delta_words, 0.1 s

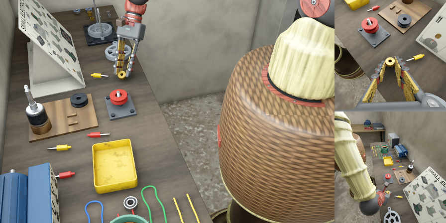R -167 661 962, -22 84 -50, -92 0 40, 29. Camera 699, 0 67 74, 100 1 0

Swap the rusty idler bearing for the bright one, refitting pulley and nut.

R down 1 tipnear 2 ccw 1 tipleft 1 close 10
